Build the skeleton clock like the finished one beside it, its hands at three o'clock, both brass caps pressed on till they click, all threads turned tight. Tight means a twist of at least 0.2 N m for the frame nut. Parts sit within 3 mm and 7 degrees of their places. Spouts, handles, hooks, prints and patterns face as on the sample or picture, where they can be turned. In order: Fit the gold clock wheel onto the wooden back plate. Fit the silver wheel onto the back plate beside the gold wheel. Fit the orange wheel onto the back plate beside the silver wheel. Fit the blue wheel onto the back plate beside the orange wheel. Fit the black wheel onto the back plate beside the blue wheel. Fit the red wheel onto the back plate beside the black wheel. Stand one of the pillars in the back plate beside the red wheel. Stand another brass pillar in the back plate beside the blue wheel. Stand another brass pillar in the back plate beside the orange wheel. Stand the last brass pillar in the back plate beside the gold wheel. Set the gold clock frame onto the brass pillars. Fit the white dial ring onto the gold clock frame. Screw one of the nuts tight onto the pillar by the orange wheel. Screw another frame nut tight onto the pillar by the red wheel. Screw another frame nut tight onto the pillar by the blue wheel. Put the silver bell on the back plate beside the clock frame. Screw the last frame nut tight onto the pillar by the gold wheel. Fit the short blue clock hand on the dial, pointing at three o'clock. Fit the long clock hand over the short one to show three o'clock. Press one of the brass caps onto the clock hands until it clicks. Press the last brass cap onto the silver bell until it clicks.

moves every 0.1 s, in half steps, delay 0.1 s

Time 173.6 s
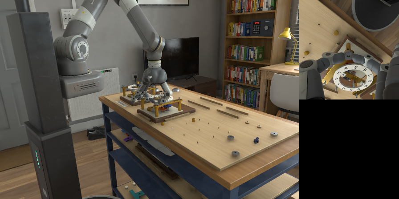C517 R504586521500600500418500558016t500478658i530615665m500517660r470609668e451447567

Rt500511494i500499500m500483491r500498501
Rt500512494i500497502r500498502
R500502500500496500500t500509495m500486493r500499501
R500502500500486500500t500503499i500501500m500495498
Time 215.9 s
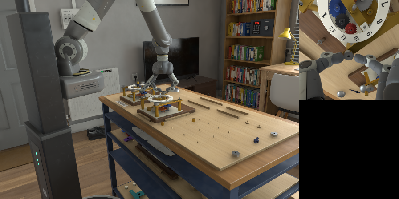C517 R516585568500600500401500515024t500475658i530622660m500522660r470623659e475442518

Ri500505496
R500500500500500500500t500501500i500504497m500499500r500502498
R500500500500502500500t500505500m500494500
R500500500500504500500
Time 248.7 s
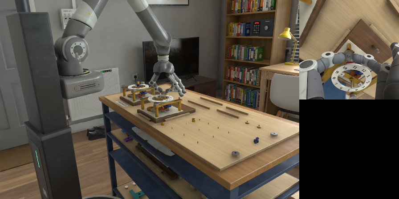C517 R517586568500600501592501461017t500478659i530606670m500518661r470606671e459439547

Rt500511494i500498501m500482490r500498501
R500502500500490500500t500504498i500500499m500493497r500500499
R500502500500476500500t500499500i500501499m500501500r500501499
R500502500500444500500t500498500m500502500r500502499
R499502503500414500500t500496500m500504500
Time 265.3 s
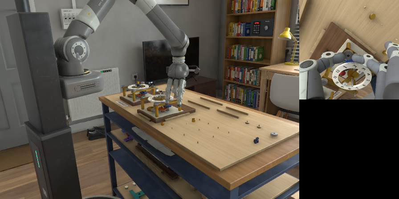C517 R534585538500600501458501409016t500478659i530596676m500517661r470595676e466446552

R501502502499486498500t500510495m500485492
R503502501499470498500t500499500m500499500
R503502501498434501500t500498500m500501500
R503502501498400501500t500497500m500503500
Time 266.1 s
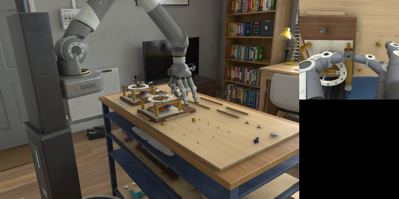C517 R535585538500600500557500418025t500473659i530599675m500522661r470599675e468443542

R500498500502386499500i500514491r500516490
R498500501500386500500r500512491
R500500500500386500500i500507494r500512491
R501500502501386502500i500505496r500508493
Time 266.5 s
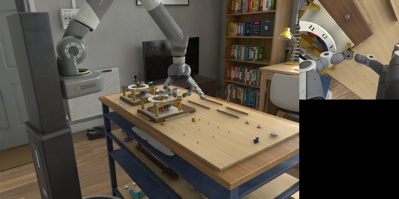C517 R535585538500600500600500503025t500475658i530615665m500523660r470620661e471441531

R500500500501386502500i500505496
R498500501500386500500i500507495
R498500501500384500500i500505496r500504496
R498500501500386500500i500505496
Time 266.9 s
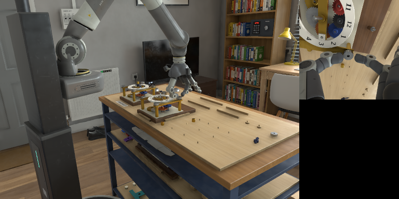C517 R535585539500600500569500572025t500475658i530619662m500523660r470621660e472441524

R498500501500386500500i500505496
R498500501500394500500
R498500501500434500500i500503497
hold
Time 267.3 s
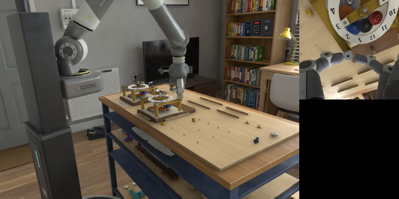C517 R534585539500600500496500600025t500475658i530624658m500523660r470622660e474441516

hold
hold
Rt500505500m500495500r500503497
R502500499500506500500
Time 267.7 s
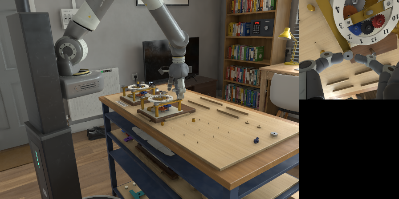C517 R534585539500600500492500600023t500475658i530625657m500522660r470622660e474441515

R502500499500520500500m500495500
R500500500500536500500t500499500m500495500
R499500503500568500500t500501499i500499501m500496498
R500500500500598500500t500508495i500494505m500486492r500501499
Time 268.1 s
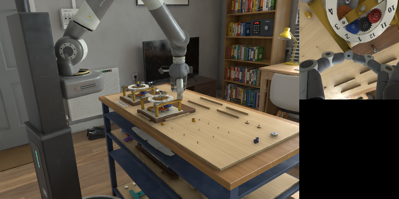C517 R534585539500600500514500599017t500477658i530625657m500518660r470621661e474441517

R502500499500612500500t500511494i500493506m500484490r500497502
R502500499500614500500i500492506m500483490r500495504
R501500497500614500500t500513493i500492506m500481489r500496503
R501500497500614500500t500514493i500492506m500480489r500499501
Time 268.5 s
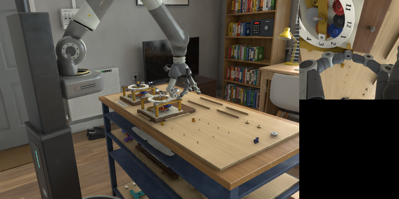C517 R535585539500600500584500555016t500477658i530617663m500517660r470614666e472441524

R501500497500614500500i500492505m500479488r500499500
R501500497500614500500t500515492i500492505
R499502498500614500500i500492505m500478487r500499500
R499502498497614499500i500493504m500477486r500494504
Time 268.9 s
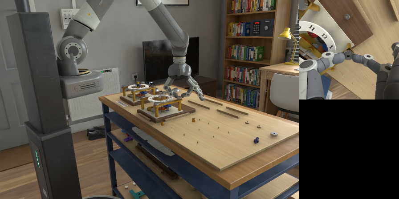C517 R535585538499600501595501470016t500478659i530608669m500517660r470611668e471441532

R499502498497614499500t500516491i500493504r500492505
R499502498500612500500i500494503m500476485r500492505
R499502498500612500500
R497502499498614501500t500517490i500496502m500474484r500496502
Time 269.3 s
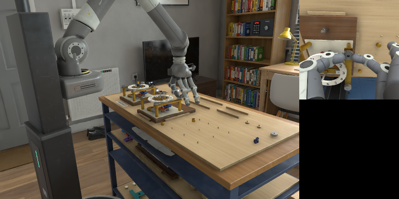C517 R534585538500600501539501408016t500478659i530600674m500517660r470604672e468443541

R498502501498614501500m500474483r500496502
R498502501498606501500
R498502501499564498500t500518489i500497501r500496502
R500502500499520498500
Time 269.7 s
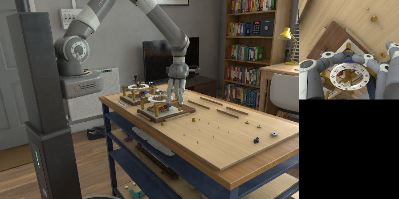C517 R534585538500600500460500408016t500478659i530597675m500517660r470600674e466446552

Ri500498501r500496502
hold
Rt500514492m500479487
R500502500498488501500t500505498m500492497r500501500
R500502500498470501500t500499500m500501500r500502499
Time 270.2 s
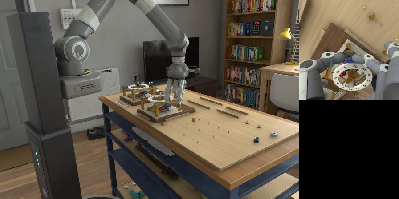C517 R534585538501600500457500410016t500478659i530595676m500517660r470596676e465446553

R502502499501434502500t500498500m500502500
R502502499501400502500t500496500m500504500
R502500499500386500500t500495500m500504500
R501500502500384500500m500504500
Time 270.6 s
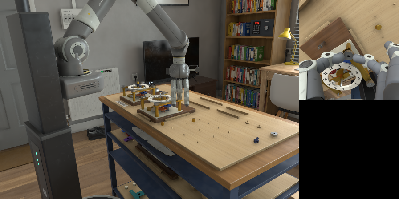C517 R534585538500600500503500400019t500476658i530595676m500519661r470598675e467445548

R501500502500384500500t500498500i500505497r500505497
R503500501500384500500t500501500i500517491r500515491
R501498502501384502500i500520488r500516490
R501498502501384502500i500519488r500516489
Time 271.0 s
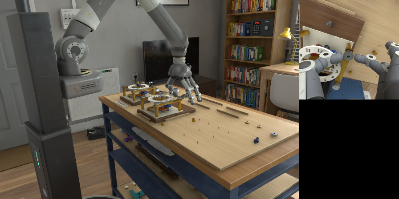C517 R535586538500600500579500439026t500473658i530600674m500523661r470603672e469442538

R500500500500386500500i500514489r500513490
R498500501500386500500i500510492r500510492
R498500501501384502500t500501499i500507495r500507495
R498500501501384502500r500504497
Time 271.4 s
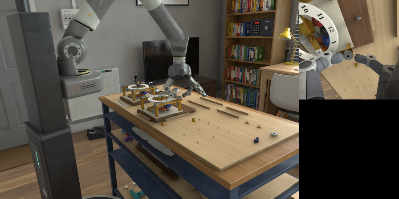C517 R535585538500600500594500535025t500474658i530622659m500523661r470622659e472441527

R498500501500386500500
R498500501502386499500
R498500501500386500500
R499500498500394500500
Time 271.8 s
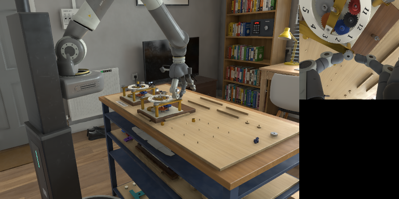C517 R534585539500600500543500590024t500475658i530624657m500523661r470625657e473441520

R500500500500434500500
R500500500500478500500
hold
hold
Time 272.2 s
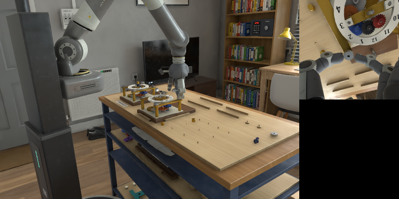C517 R534585539500600500492500600024t500475658i530624657m500523661r470625657e474441516

R500500500t500504500m500495499
R500500500501506502500m500494499
R500500500501520502500t500504500
R501500502500536500500t500499500m500495500
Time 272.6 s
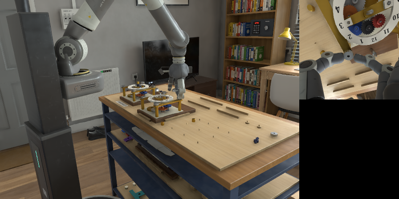C517 R534585539500600500494500600020t500477658i530624657m500520660r470625657e474441515

R501500502500568500500t500502499m500495498
R500500500500600500500t500508495i500496503m500486492r500496503
R502500499500612500500t500515492i500493506m500478486r500493506
R502500499500614500500t500516491i500493506m500476484r500492506
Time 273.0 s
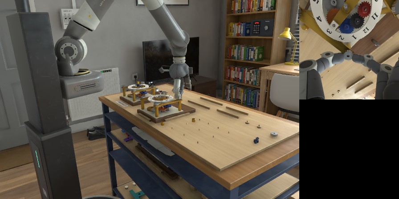C517 R535585539500600500543500590016t500477658i530624658m500517660r470624658e473441520

R501500497498614501500t500518490i500492506m500474483r500492506
R501500497498614501500i500492506r500492506
R499500498499614498500i500492506r500492505
R499500498499612498500i500492505r500492505
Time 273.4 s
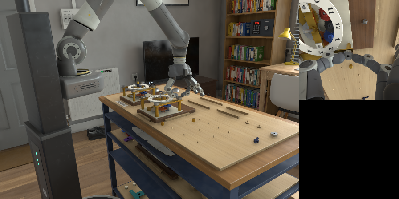C517 R535585538499600500597501524016t500478658i530614666m500517660r470614665e472441528

R499502498500612500500i500492505m500473483r500492505
R499502498500614500500i500493504r500492505
R499502498497614499500i500493504r500492505
R500502500497614499500i500494503r500492504e491508539
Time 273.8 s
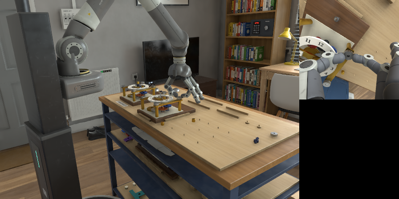C517 R535585538500600501581501441016t500478658i530605671m500517660r470605671e470442537

R498502501500614500500
R498502501500614500500i500496502r500496502
R498502501498612501500i500496502r500497501
R498502501498604501500
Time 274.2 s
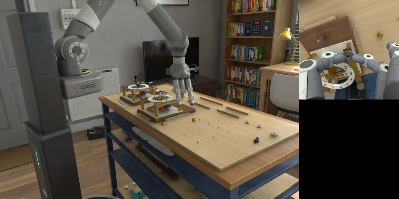C517 R534585538500600501495501400016t500478658i530599675m500517660r470597675e467445548

R500502500500566500500
hold
hold
hold
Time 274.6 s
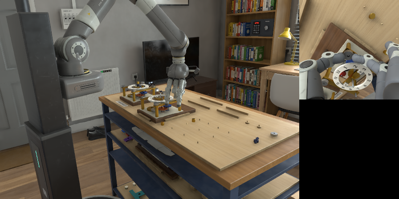C517 R534585538500600501456501410016t500478659i530596676m500517660r470595676e466446552

R501502502498488501500t500509495m500485492
R501502502498470501500t500499500m500499500
R502502499500434500500t500498500m500501500
R503502501500398500500t500497500m500503500
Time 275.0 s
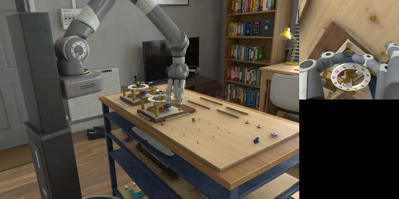C517 R534585538500600500471500404016t500478658i530596676m500517660r470595676e467445549

R503502501500384500500t500495500m500505500
R503500501501384502500
R501500502501384502500t500498500i500504498m500504500r500504498
R500500500500384500500t500501500i500516491m500502500r500515492
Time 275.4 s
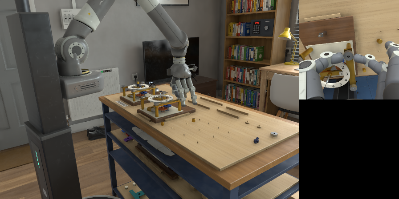C517 R535586538500600500555500416025t500473658i530596676m500521660r470595676e469443539

R500498500502384499500i500517490r500517491
R501498502500384500500i500516490r500516490
R500500500500386500500i500514490r500515490
R499500503501386502500i500512491r500513490
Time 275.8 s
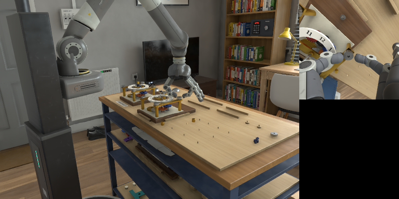C517 R535586538500600500598500480025t500474658i530612667m500523661r470611668e471441532

R498500501501386502500i500508493
R500500500500384500500i500504496r500504496
R498500501500384500500i500503497r500505496
R498500501500386500500i500505496r500505496
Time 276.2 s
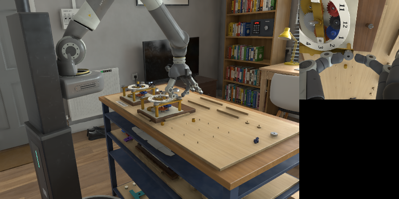C517 R535586538500600500578500563025t500475658i530621660m500523661r470620661e473441524

R498500501500386500500
R498500501500392500500i500504497r500501499
R500500500501434502500i500501499
hold
